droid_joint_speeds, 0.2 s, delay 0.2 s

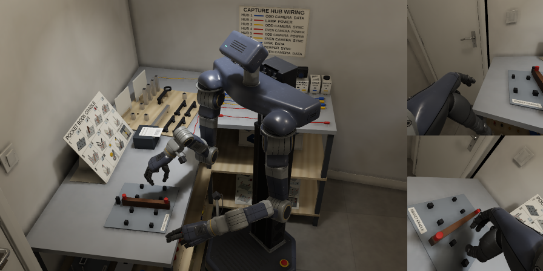R joints -20 14 -6 123 -28 -103 30, 430 -137 121, 9 -4 -100, 94 -32 10, 37, tips 15 21 124, 24 73 125, 6 73 126, -10 41 66, -21 40 59. L joints 52 17 -36 105 56 -74 -8, 502 175 117, 15 -58 -80, -95 15 -28, 96, tips 15 12 123, 23 -106 124, 6 -106 125, -10 -40 66, -21 -39 60. Torso joints 557. Base. Camera 925 1011 1260, -44 -67 -60, -82 57 -5

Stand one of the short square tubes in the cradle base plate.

[0.43, -0.02, 0.29, 0.23, 0.11, 0.06, -0.60, 0.61, 0.000, 0.000, 0.000, 0.000, 0.000, 0.000, 0.000, 0.000, 0.000, 0.000, 0.000, 0.000, 0.000, 0.000, 0.000, 0.00, 0.00, 0.00, 0.00, 0.00, 0.00, 0.00, 0.00, 0.000, 0.000, 0.000, 0.000, 0.000, 0.000, 0.000, 0.000, 0.000, 0.000, 0.000, 0.000, 0.000, 0.000, 0.000, 0.000, 0.000, 0.000, 0.00]
